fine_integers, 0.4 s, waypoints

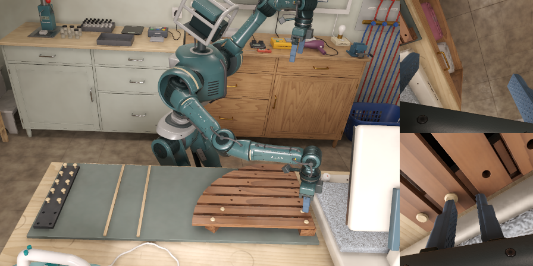R 649 -312 72, 13 0 -99, -10 99 -1, 25. L 412 118 452, 1 0 -100, 0 100 0, 110. Base. Camera 708 -1306 952, -38 75 -55, 87 48 5
64884,-31223,7158,-1541,30036,-106,2487,41212,11826,45153,-3,31340,-18,11000,0,0,0

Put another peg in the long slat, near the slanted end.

64960,-31286,11100,-1508,30010,107,2461,41432,11727,45129,0,31415,2,11000,-24,-48,7
